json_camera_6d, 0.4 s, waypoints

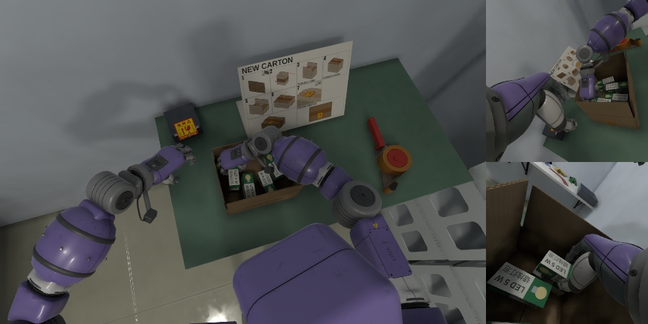R -36 30 938, -2 36 93, -99 10 -6, 32, tips 14 22 124, 21 68 125, 4 69 125, -13 68 121. L -163 22 723, 12 19 97, -59 80 -8, 42, tips 15 -18 125, 21 -76 125, 4 -75 125, -12 -76 121. Base. Camera 987, 0 -35 -94
{"right": {"position": [-0.036, 0.030, 0.938], "rotation": [0.118, 0.928, -0.353, -0.993, 0.102, -0.062], "gripper": 0.032, "thumb": [0.014, 0.022, 0.124], "index": [0.021, 0.068, 0.125], "middle": [0.004, 0.069, 0.125], "ring": [-0.013, 0.068, 0.121]}, "left": {"position": [-0.163, 0.022, 0.723], "rotation": [0.797, 0.567, -0.209, -0.593, 0.801, -0.085], "gripper": 0.042, "thumb": [0.015, -0.018, 0.125], "index": [0.021, -0.076, 0.125], "middle": [0.004, -0.075, 0.125], "ring": [-0.012, -0.076, 0.121]}, "base": [0.000, 0.000, 0.000]}

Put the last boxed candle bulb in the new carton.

{"right": {"position": [-0.037, 0.039, 0.961], "rotation": [0.117, 0.930, -0.349, -0.993, 0.102, -0.062], "gripper": 0.030, "thumb": [0.014, 0.022, 0.124], "index": [0.021, 0.068, 0.125], "middle": [0.004, 0.069, 0.125], "ring": [-0.013, 0.068, 0.121]}, "left": {"position": [-0.162, 0.022, 0.722], "rotation": [0.797, 0.567, -0.209, -0.593, 0.801, -0.084], "gripper": 0.042, "thumb": [0.015, -0.018, 0.125], "index": [0.021, -0.075, 0.125], "middle": [0.004, -0.075, 0.125], "ring": [-0.012, -0.077, 0.121]}, "base": [0.000, 0.000, 0.000]}
